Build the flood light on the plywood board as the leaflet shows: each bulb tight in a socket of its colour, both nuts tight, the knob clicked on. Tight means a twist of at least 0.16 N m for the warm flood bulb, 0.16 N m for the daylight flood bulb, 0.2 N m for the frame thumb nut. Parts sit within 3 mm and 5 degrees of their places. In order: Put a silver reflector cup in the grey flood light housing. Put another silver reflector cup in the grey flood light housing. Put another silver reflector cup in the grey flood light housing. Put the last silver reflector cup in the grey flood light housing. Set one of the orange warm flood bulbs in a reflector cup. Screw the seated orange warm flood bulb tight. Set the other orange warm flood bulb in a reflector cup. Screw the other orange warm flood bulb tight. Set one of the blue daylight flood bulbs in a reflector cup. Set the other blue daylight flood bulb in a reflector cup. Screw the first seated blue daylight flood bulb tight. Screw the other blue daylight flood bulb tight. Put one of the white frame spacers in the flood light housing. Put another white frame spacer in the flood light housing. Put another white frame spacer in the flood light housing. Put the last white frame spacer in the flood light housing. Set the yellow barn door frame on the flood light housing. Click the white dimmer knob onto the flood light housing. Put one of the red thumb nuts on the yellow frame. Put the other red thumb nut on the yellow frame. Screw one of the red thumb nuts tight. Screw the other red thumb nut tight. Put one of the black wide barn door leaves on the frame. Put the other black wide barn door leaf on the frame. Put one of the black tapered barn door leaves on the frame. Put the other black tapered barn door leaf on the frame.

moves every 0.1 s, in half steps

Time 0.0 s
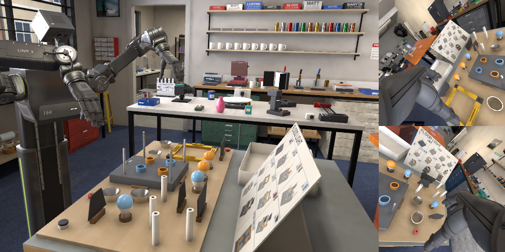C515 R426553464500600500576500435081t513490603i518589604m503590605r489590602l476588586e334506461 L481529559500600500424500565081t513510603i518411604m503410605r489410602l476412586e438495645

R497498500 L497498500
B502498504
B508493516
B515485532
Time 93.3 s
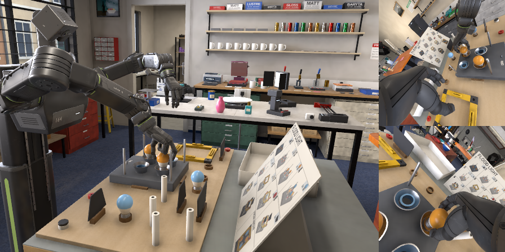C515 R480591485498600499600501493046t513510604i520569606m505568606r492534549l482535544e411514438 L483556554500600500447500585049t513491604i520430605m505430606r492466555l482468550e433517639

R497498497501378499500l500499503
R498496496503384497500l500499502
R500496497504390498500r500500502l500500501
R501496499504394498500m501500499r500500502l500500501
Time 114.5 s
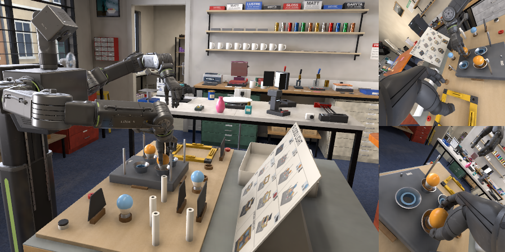C515 R480592485500600499515501599045t513511604i520568606m505568606r492533555l482532549e413540433 L483556554500600500447500585049t513491604i520430605m505430606r492466555l482468550e433517639

Rl500500501
hold
R496498499500498500500
hold
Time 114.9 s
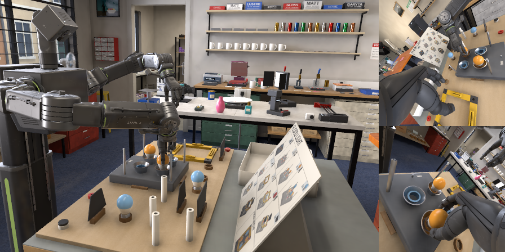C515 R480592485500600500492500600045t513511604i520568606m505568606r492533555l482532550e416541436 L483556555500600500447500585049t513491604i520430605m505430606r492466555l482468550e433517639

Rt500502500i499498500m500497500
R497500500500502500500t500505500i499495500m500494500
Ri500494500
R497500500500504500500t500499500i500494500m500494500
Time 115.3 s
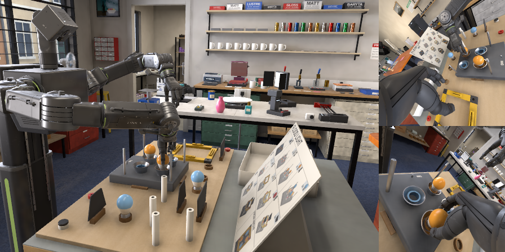C515 R480592485500600500493500600040t513512605i520565606m505565606r492533555l482532550e416541436 L483556555500600500447500585049t513491604i520430605m505430606r492466555l482468550e433517639

R497498500500508500500t500503500i500498500m500497499
R499500499499542499500t501513498i499495499m500493498r500501499l500501499e479484475 Le503500497
R497500497499580499500t502524495i499491498m500490496r500500497l501500498
R497500497500612500500t503527494i499489497m500489496
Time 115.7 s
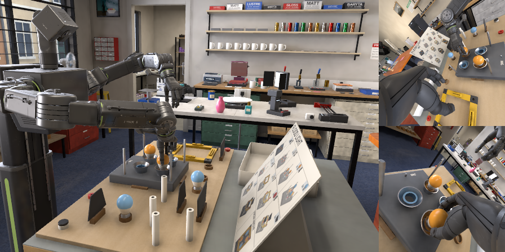C515 R480593485500600499513501599038t513513604i520563606m505563605r492534554l482533549e413539432 L483556555500600500447500585049t513491604i520430605m505430606r492466555l482468550e433517639

R496498499501626499500t502526494i499487497m500487496r500500498l501500498e450432459
R496498499501622499500r500500498l501500498
R494498500503614497500r500500498
R494498500503610500500r500500498l500500498e495428514
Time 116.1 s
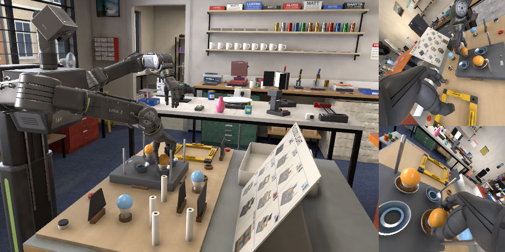C515 R480593485499600498573502568037t512514604i521563605m506563605r492533551l483533547e406526428 L483556555500600500447500585049t513491604i520430605m505430606r492466555l482468550e433517639

R494498500501612499500e506470514
R496498499501618499500t505524494m499486496r500500498l500500498
R497498500498624496500
R497496500498628496500e550498552
